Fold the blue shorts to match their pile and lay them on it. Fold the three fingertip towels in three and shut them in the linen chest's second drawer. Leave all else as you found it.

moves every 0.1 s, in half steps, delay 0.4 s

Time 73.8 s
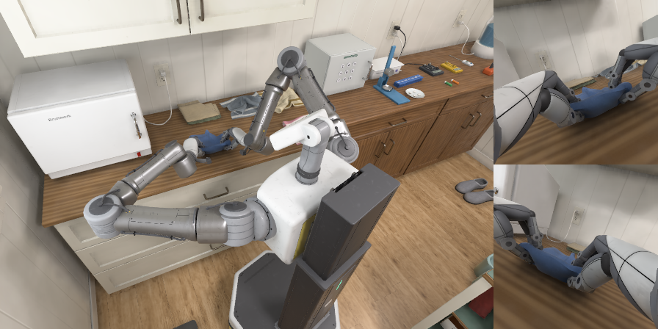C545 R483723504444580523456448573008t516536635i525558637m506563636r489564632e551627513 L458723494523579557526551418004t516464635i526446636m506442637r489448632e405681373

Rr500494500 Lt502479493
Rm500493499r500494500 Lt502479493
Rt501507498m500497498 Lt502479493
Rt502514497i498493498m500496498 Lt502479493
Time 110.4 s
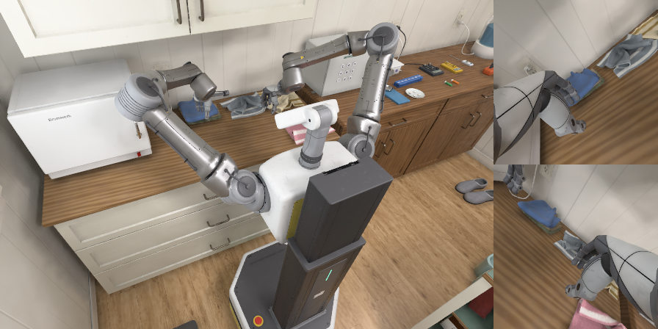C545 R534691533497600505449494586045t514520634i525582635m507582635r489582632e626601505 L462691521499600505531506405045t514480634i525419635m506419636r489418631e432611422

hold
R499496497
hold
hold
hold
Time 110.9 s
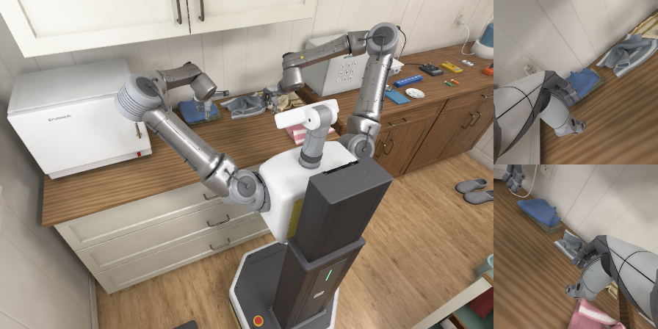C545 R534691533497600505449495586045t514520634i525582635m507582635r489582632e625601505 L462691521499600505531505405045t514480634i525419635m506419636r489418631e432611422

B499498500
B495490500
B488478499
B482466499
B477457498
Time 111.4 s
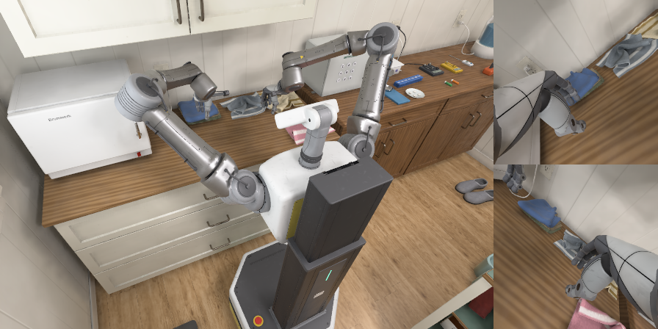C545 R534691533497600505449495586045t514520634i525582635m507582635r489582632e625601505 L462691521499600505531505405045t514480634i525419635m506419636r489418631e432611422

B473451498
B472449498
B474451499
B477456499
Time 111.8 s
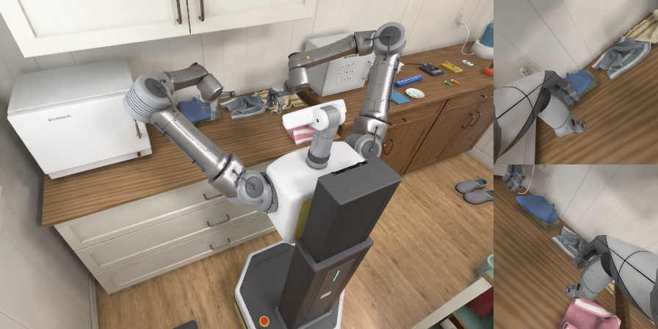C545 R543691532498600505449495586045t514520634i525582635m507582635r489582632e636601504 L471692520499600505530505405045t514480634i525419635m506419636r489418631e442610421

B481465498
B486475498
B493488499
hold
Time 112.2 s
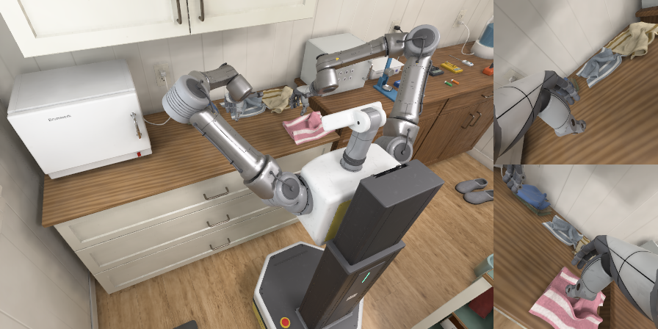C545 R570691531497600505450494586045t514520634i525582635m507582635r489582632e661601502 L498691519499600505530505405045t514480634i525419635m506419636r489418631e467611421

R492500497
hold
hold
hold
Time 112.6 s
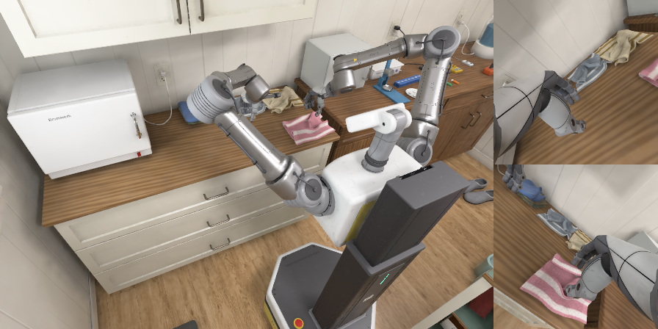C545 R584691530497600505450494586045t514520634i525582635m507582635r489582632e674601501 L512691519498600505530505405045t514480634i525419635m506419636r489418631e480611420

hold
hold
R512500503500498500500t500501500i500499500m500499500r500499500 L519500496500506500500m500501500r500501500
R526500507500494500500t501504500i500496500m500496500r500496500 L540500493500512500500t501496500i500504500m500505500r500504500
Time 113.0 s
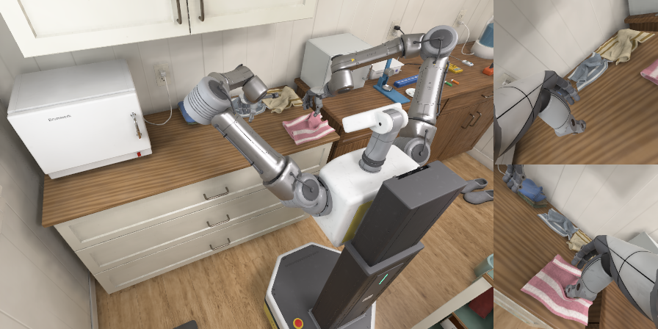C545 R583691530497600505450495586045t514520634i525582635m507582635r489582632e674601501 L511691519499600505530505405045t514480634i525419635m506419636r489418631e480611420

R537502509502492501500t500503500i500498500m500499500e547528511 L552500493502514501500t500497500i500501500m500501500
R538504510502492501500t501508499i500496500m500498500e553538517 L556502493502516501500t500492499i500504499m500502499r500503500
R538508510500494500500t500502500m500498500e552538512 L558506494500518500500t500499500i500502500m500501500
R537508512500492500500t500503500e547530504 L556510493500518500500t500499500i500501500m500502500
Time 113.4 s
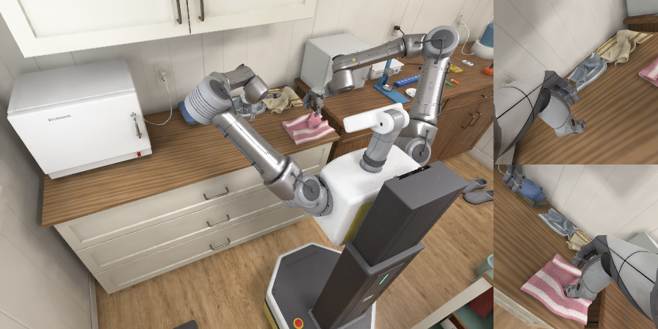C545 R583691530497600505449495586045t514520634i525581635m507582635r489582632e676602501 L512691519499600505528505404045t514480634i525419635m506419636r489418631e480610421

R537512512500492500500t500498500m500499500 L558514492501520498500t500495499i500503500m500503500
R537514512500492500500t500499500m500499500 L559514493501520498500t500501500i500499500m500501500
R536516511500490500500 L561516494501522498500i501500500
R536518511500490500500e544540502 L563518495500522500500i500499500e518502531
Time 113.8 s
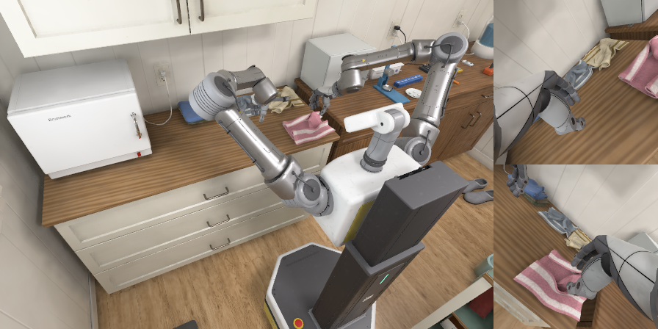C545 R593693533497600505444494583035t515526634i524577635m507578635r489578632e690610503 L526693517499600506514506401036t515474634i524423635m506422635r489422631e483609425

R533520512502490501500e544546505 L562520497500522500500e522500536
R533522512502490501500 L560520495501522498500
R531522510500490500500 L557522496501520498500
R528522508500492500500 L553524496501520498500
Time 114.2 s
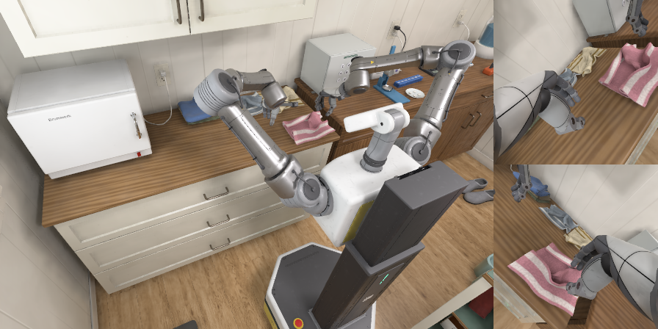C545 R600696536496600505439494579035t514525634i524576635m507577635r489578632e698615503 L537696516500600506500506400035t515474634i525423635m506424635r489422631e485609429

R525526509500492500500 L552528497501520498500
R523530508500492500500 L549530498501520498500
R521534508500492500500 L546534499500520500500
R517536506500492500500e515532507 L543536499500518500500e524516541
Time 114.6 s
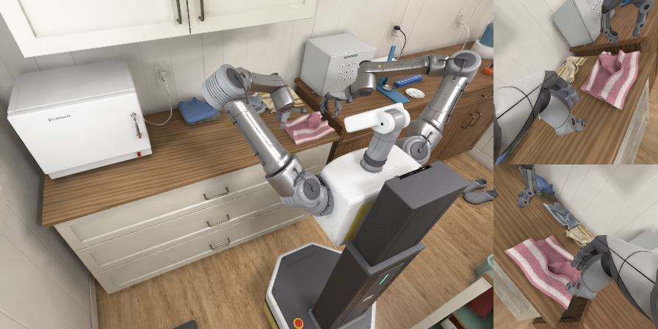C545 R608701539495600505432493573035t514525634i524576635m507577635r489578632e709625502 L553701516501600506482506402036t514475634i525423635m506424635r489422631e491610438

R516536505500494500500 L539536499501518498500
R517534504500494500500 L536536499501516498500
R512532503500494500500 L532534499500514500500
R510530504500494500500 L529530499500512500500
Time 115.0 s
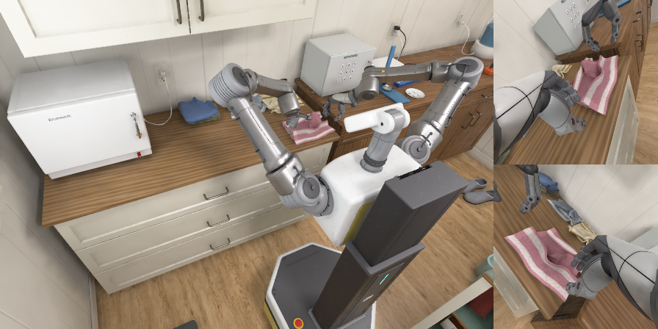C545 R612708541495600505428493569035t514525634i524576635m507577635r489578632e712629502 L562708516502600506469506405036t514475634i525423635m506424635r489422631e494613445

R504516500 L517516499501508498500
hold
hold
R499498497
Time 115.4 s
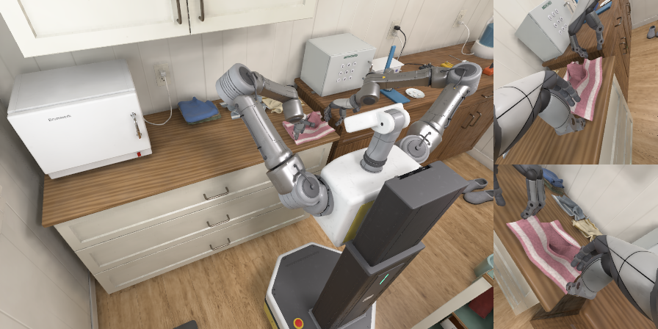C545 R616717543495600504424493565035t514525634i524576635m507577635r489578632e715635503 L571717516503600505456506410036t514475634i525423635m506424635r489422631e499618455

hold
hold
L498500499
R497498498 L497500498
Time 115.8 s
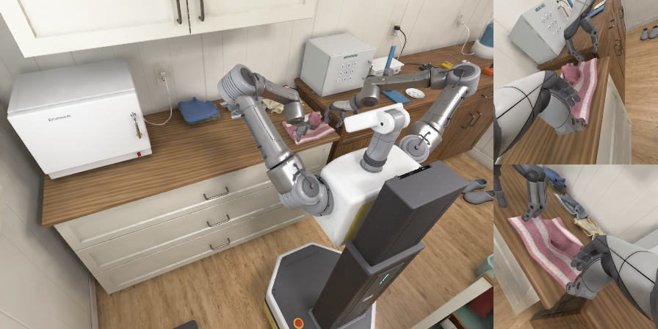C545 R616718543495600504424493564035t514525634i524576635m507577635r489578632e715635503 L573718517504600506454507411036t514475634i525423635m506424635r489422631e499619455

hold
hold
hold
R499510497 L499510497
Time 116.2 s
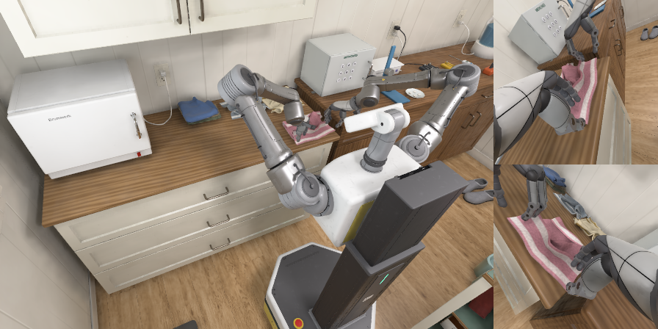C545 R617718543495600504424493565035t514525634i524576635m507577635r489578632e715635503 L573718517504600506454507411036t514475634i525423635m506424635r489422631e499619455

R499520497 L499520497
R499526497 L499526497
R498524496 L502526497
R498524496 L502524497
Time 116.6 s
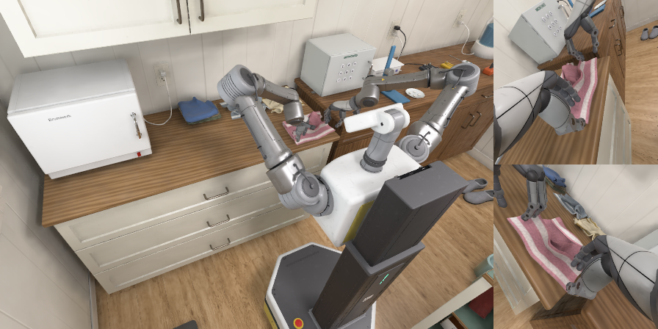C545 R616718544495600504424493565035t514525634i524576635m507577635r489578632e715635503 L572718517504600506454507411036t514475634i525423635m506424635r489422631e499619455

R498522496 L499522497e502516515
R499512497 L499514497
hold
R499504497 Lm500499500
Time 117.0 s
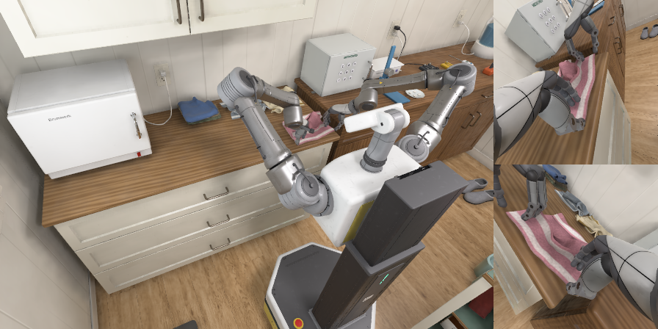C545 R616725543495600504424493565035t514525634i524576635m507577635r489578632e713637506 L573725517504600506454507411036t514475634i525423635m506424635r489422631e498624459

hold
Ri500498500m500498500r500498500 Lt500499500m500501500r500502500
Rt500503500i500495500m500495500r500494500 Lt501496500i500503500m500504500r500505500
hold
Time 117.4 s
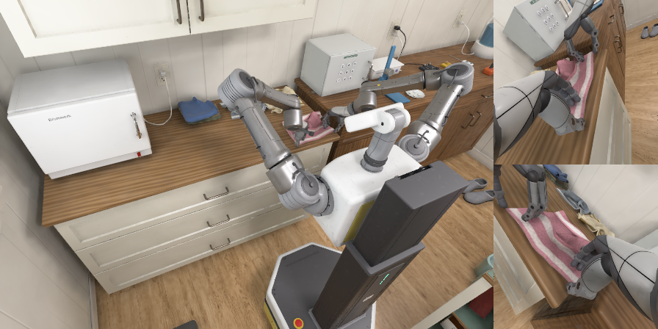C545 R616727543495600504424493564035t514525634i524576635m507577635r489578632e712636507 L573726517504600506454507411036t514475634i524423635m506424635r489422631e499625460

Ri500495500m500495500r500494500 Li500503500m500504500r500505500
Rt501504500i500494500m500495500r500494500 Lt500497500i500504500m500504500r500505500
Rm500495500r500494500 L498504496m500504500r500505500
Ri500494500m500495500r500494500 Lt500497500i500504500m500504500r500505500
Rt501505500i500494500m500495500r500494500 Lt500497500i500504500m500504500r500505500
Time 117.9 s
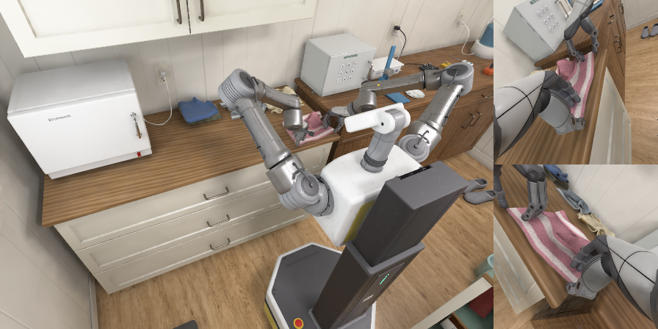C545 R616726543495600504424493564031t514526634i524572636m507573635r489572632e712636507 L573726517504600506454507411031t515473634i524425635m506427635r489425631e499625460

Rt501505500i500494500m500495500r500494500 Lt500497500m500504500r500505500
Rt501506500i500493499m500495500r500494500 Lt500497500i500504500m500504500r500505500
Rt501506500i500493499m500495500r500494500 Lt500497500i500504500m500504500r500505500
Rt501506500i500493499m500495500r500494500 Lt500497500i500504500m500504500r500506500
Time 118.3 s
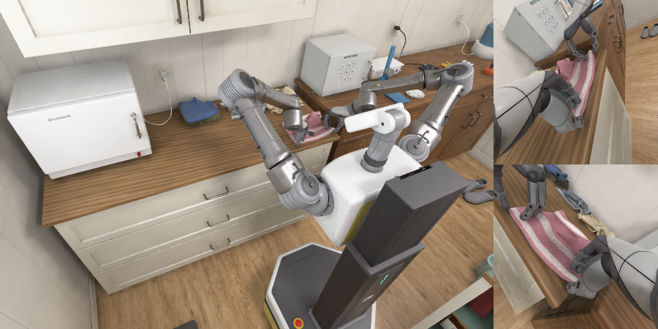C545 R616726543495600504424493564025t515527634i525567636m507568635r489566632e712636507 L573726517504600507454507411025t515471634i525429635m506431635r489429631e498625460

Rt501506500i500494500m500495500r500494499 Lt500497500i500504500m500504500r500506500
Rt501506500i500494500m500495500r500495499 Lt501497500i500505500m500504500r500506500
Rt501506500i500493499m500495500 Lt501496500i500505500m500504500r500501499
Rt501507500m500494500r500498500 Li500506500m500505500
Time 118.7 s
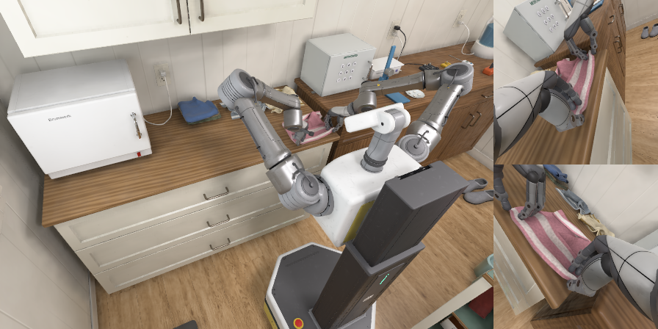C545 R616726543494600504424493564014t515531634i525561636m507563635r489559632e712636507 L573726517504600507454508411017t516467634i525433635m506435635r489433632e498625460

Rt501506499i499497499m500494499 Lt501496501i500506500m500505500
Rt501508498i498495498m499497499 Lt501496500i500507499m500501499
Rt502513496i497491497m499496498 Lt501495500i500508499m500500499r500499500
Rt502518494i497488495m499494497 Lt501494500i500508499
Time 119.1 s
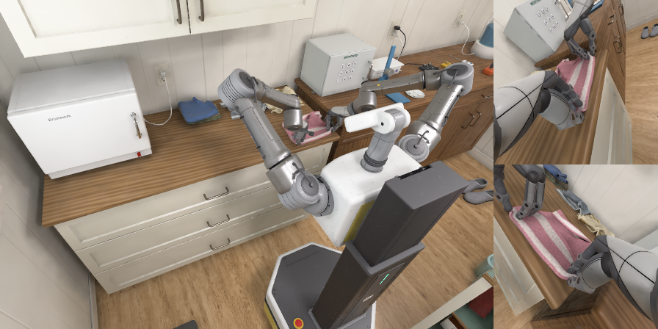C545 R616726543494600505424493564005t516536635i526556636m507558636r489552631e712636507 L573726517504600507454508411009t516463634i525437636m506438635r489437631e498625460

Rt502518494 Lt501494500i499507498
Rt502517495i497489496 Lt501493499i499503499r500499501
Rt502517495 Lt501494498i499505498
Rt502517495 Lt501489497i498507498m500503500
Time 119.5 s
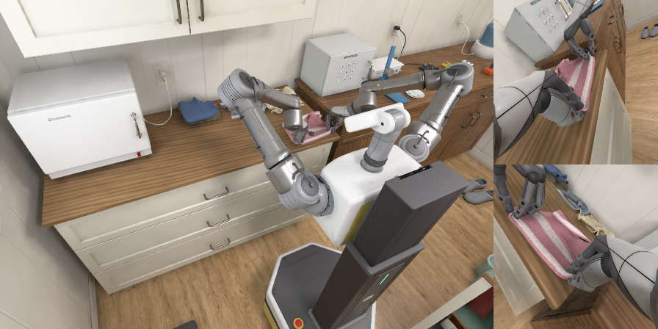C545 R616726543494600505424493564003t516537635i526555636m507557636r489551631e712636507 L573726517504600507454508411004t517460635i526442637m507439635r489436631e498625460

Rt502517495 Lt502485495i497510497m500504499r500501500
Rt502517494 Lt502482494i497510496m500505498
Rt502517494 Lt502483494i497511496
Rt502517495 Lt502483494r500501500
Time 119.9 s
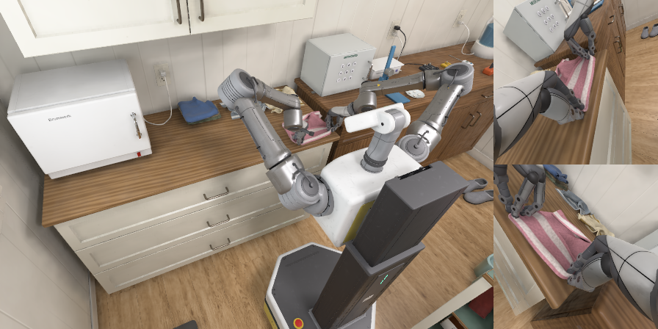C545 R616726543494600504424493564001t516538635i526554636m507556636r489551631e712636507 L573726517504600506454507411002t517460636i526445636m507438635r489436631e498625460

Rt502518495 Lt502483494
Rt502518495 Lt502483494
Rt502517494 Lt502483494
Rt502518494 Lt502483494
Rt502518494 Lt502483494
Rt502518495 Lt502483494
Rt502518495 Lt502483494
Rt502518495 Lt502483494
Rt502518494 Lt502483494
Rt502518494 Lt502483494
Rt502518494 Lt502483494
Rt502518494 Lt502483494
Rt502518494 Lt502483494
Rt502518494 Lt502483495
Rt502518494 Lt502483495
Rt502518494 Lt502483494
Rt502518494 Lt502483494
R501504498t502518494 L498504496t502483494
R502494497t502518494 L498492496499498502500t502483494
R503480495t502518494 L497478493499494502500t502483494
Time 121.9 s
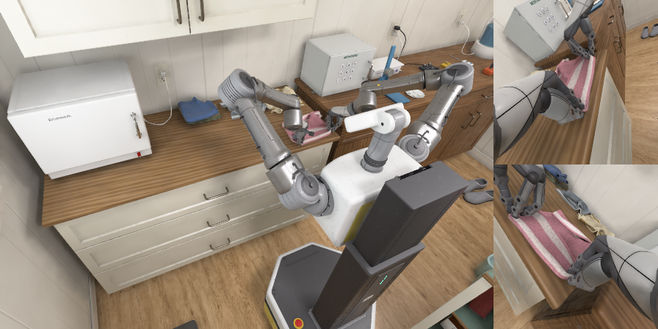C545 R616726543494600504424493565001t516538635i526554636m507556636r489551631e712636507 L573726517504600507454508411000t517458635i526445636m507439635r489437631e499625460

R504466493t502518494 L497466493500492500500t502483494r500501500
R502458489t502518494 L497460493500492500500t502484495
R502456489t502517494 L497458493500492500500t502484495r500501500
R503458492t502517494 L499460494500494500500t502484495
R502462494t502517494 L498462496500494500500t502484494r500501500e506476483
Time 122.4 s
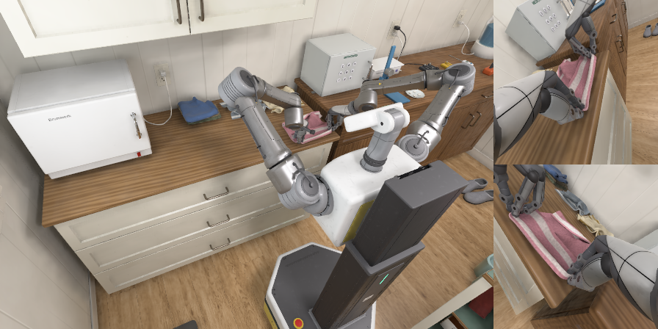C545 R616724543495600504424493565001t516538635i525554636m507556636r489551631e713636506 L573723517503600506457507410000t517458635i526444636m507442634r489437631e499623459

R502468494t502518495 L497468498500494500500t502484494e505480484
R500480493t502518495e499492494 L498482496t502484494r500501500e503490492
Rt502518495 Lt502484494
R498498499t502518494 Lt502484494r500501500
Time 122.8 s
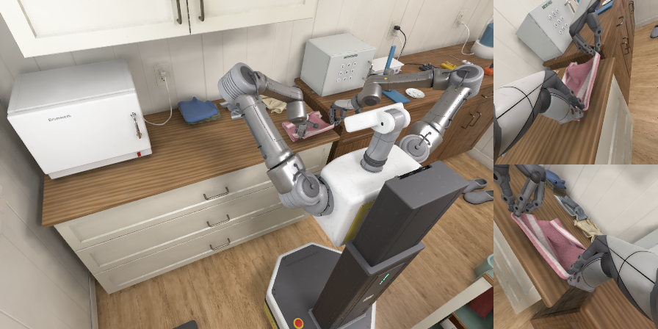C545 R617714541495600504424493565001t516538635i525553635m507556636r489551631e717635501 L572714516503600506462507408000t517458635i527444636m507443634r489438631e500615453

Rt502518494 Lt502484494
Rt502518494 Lt502484494r500501500
Rt502518494 Lt502485495
R502490494t502517494 L500490496500498500500t502485495i496513495r500501500
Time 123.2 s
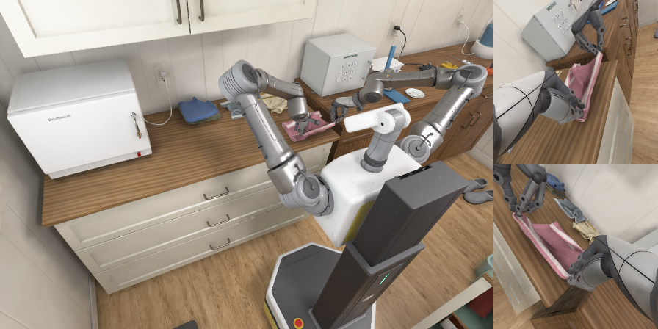C545 R617711541495600504424493565001t516538635i525554636m507556636r489551631e718634500 L572711516502600506464507407000t517457635i527444636m507443634r489439631e500614452

R504474490499502497500t502517494 L502474494t502485495
R504460486t502518494 L502460489498496499500t502485495r500501500
R504454483498502499500t502518494 L501454487497494501500t501486495
R502450482497502498500t502518494 L500452486499494502500t501486495r500501500
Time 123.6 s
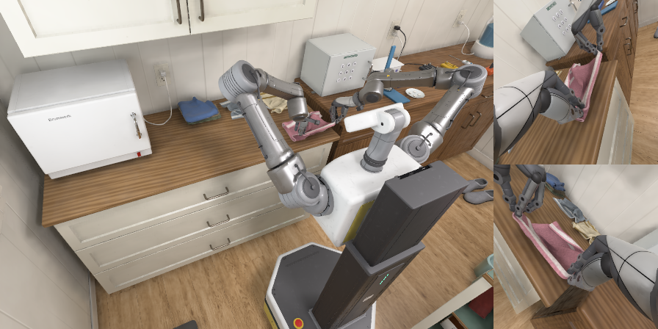C545 R617711541495600504424493565001t516538635i525554636m507556636r489551631e718634500 L572711516502600506464507407000t517457635i527444636m507443633r489440631e500614452

R503448481498504496500t502518494 L500450486499494502500t501486495
R500448478498504496500t502518494 L497448482497494501500t501486495r500501500e495480471
R499446476498502496500t502518494 L496446481497494501500t501486495e494480468
R497444475498502496500t502518494 L497446479498494499500t501487495e493482470
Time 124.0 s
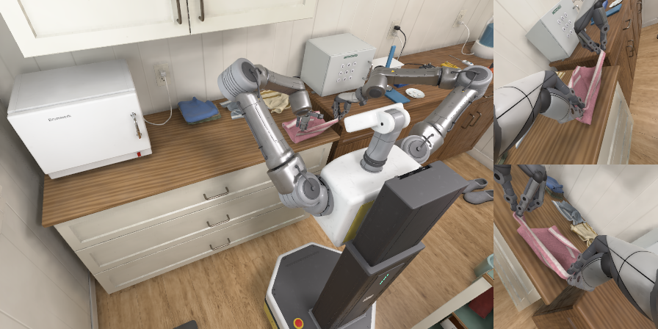C545 R618703538496600503425495566001t516538635i525553635m507556636r489551631e720634497 L573703514502600505467506406000t518455635i528443637m507443633r489441631e500610448

R497444472498502496500t502518494 L496444476497492501500t501487495r500501500
R496442469497502498500t502518494 L494442472497492501500t501487495
R494438465t502518494 L492440469497492501500t501487495
R490436460t502518494e492478490 L489436465497490501500t501487495r500501500
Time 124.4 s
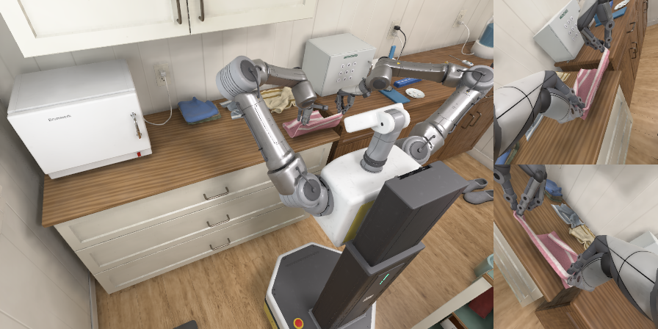C545 R619691534499600501426498568001t516538635i525553635m507556636r489551631e721633494 L572691511501600504472504404000t518455634i528443637m507443633r489442631e499605441

R486438455t502518494 L485438460497490501500t501486495
R481444455t502518494 L482446458497490501500t501486495e488486452
R477456457t502518494 L477456462497490501500t501486495r500501500e489488455
R473470461t502518494 L472470466497492501500t501487495e483496460
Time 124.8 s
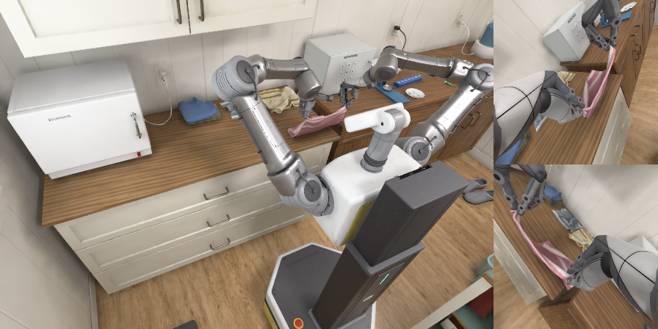C545 R618678527500600500427500569000t516538635i525553635m507556636r489551631e722630492 L571678505501600502478502403000t518455634i528443637m507443633r489443631e497601432

R467484467t502518494 L467486467t501487495e476506463
R463494469t502518494 L462496466499498502500t501486495r500501500
R459500467t502518494 L458500469t501486495i495513495
R457502468t502518494 L457502470t501486495
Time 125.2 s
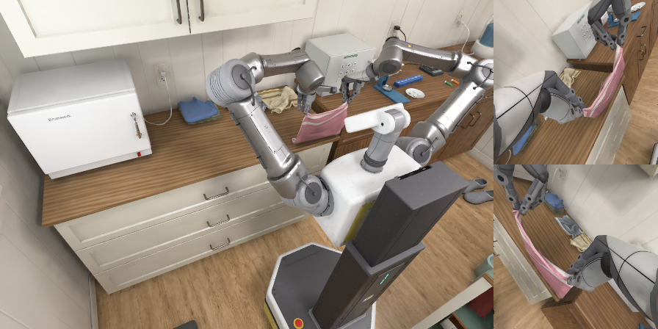C545 R613667517500600500427500569000t516538635i525553635m507556636r489551631e718623491 L566667495501600501486501401000t518455634i528443637m507443633r489444631e493598419

R456504469t502518494 L456504469t501486495r500501500
R456506472t502518494e452464508 L456506472t501486495
R457510475t502518494e451464507 L457508475t501486495
R465508480t502518494 L467508481t501486495r500501499
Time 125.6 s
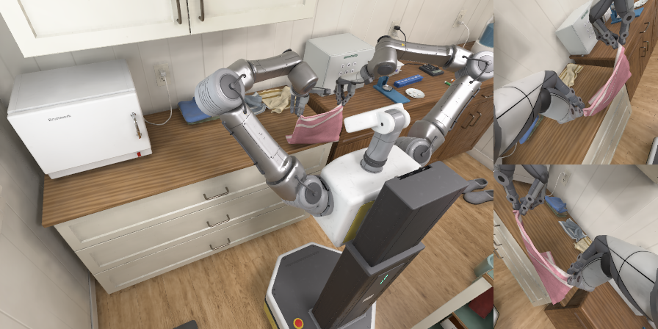C545 R604667510500600500427500569000t516538635i525553635m507556636r489551631e710616493 L557667489500600500487500401000t518455634i527443637m507443633r489445631e486601410

R483504489t502518494 L484504488t501486495
Rt502518494 L498500496t501486495
Rt502518494 Lt501486495
Rt502518494 Lt501486495r500499500
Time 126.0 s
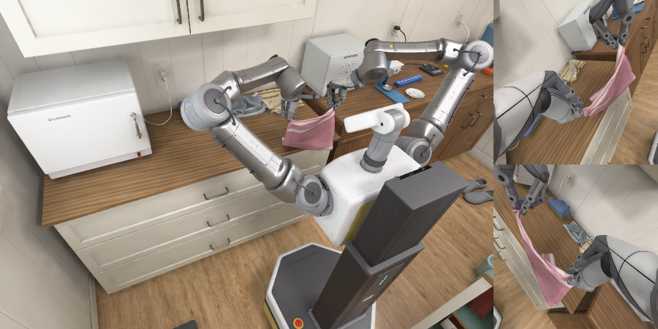C545 R595669505500600500427500569000t516538635i525553635m507556636r489551631e700609494 L548669484500600500487500401000t518455634i527443637m507443633r489446631e479606402

Rt502518494 Lt501486495
Rt502518494 Lt501486495
Rt502518494 Lt501486495
Rt502518494 Lt501486495
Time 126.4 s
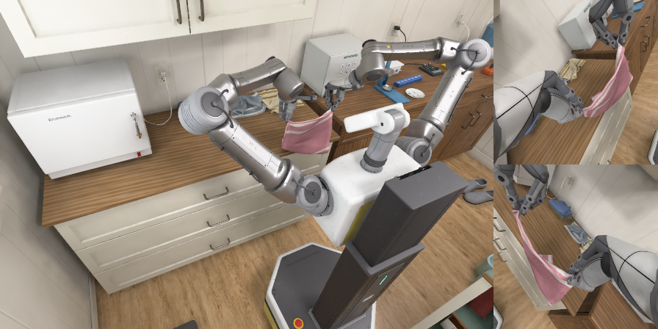C545 R595669505500600500427500569000t516538635i525553635m507556636r489551631e700608495 L547669484500600500487500401000t518455634i527443637m507443633r489446630e478607402

Rt502518494 Lt501486495r500499500
Rt502518494 Lt501486495
Rt502518494 Lt501486495
Rt502518494 Lt501486495
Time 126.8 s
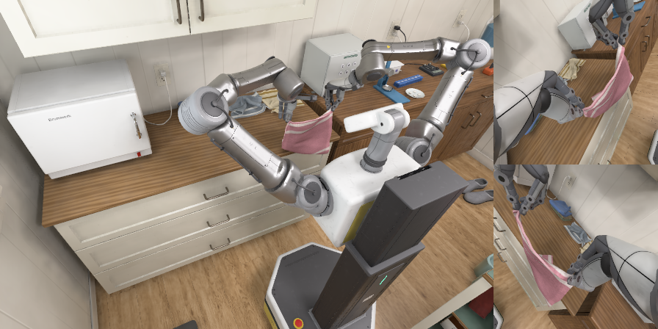C545 R595669505500600500427500569000t516538635i525553635m507556636r489551631e700608495 L547669484500600500487500401000t518455634i527443637m507443633r489446630e478607402

Rt502518494 Lt501486495
Rt502518494 Lt501486495
Rt502518494 Lt501486495r500499500
Rt502518494 Lt501486495
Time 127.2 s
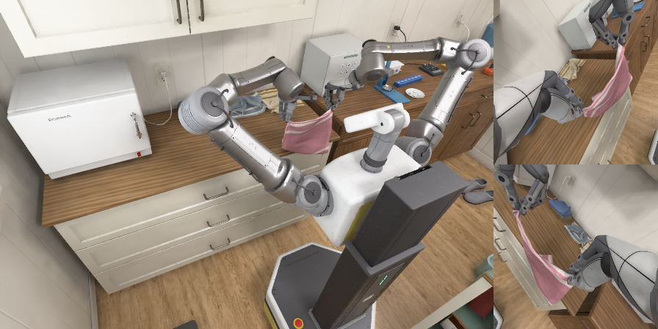C545 R595669505500600500427500569000t516538635i525553635m507556636r489551631e700608495 L547669484500600500487500401000t518455634i527443637m507443633r489445630e478607402

Rt502518494 Lt501486495
Rt502518494 Lt501486495
Rt502518494 Lt501486495
R501494498t502518494 L501494498t501486495r500499500
R501478498t502518494 L501480498t501486495
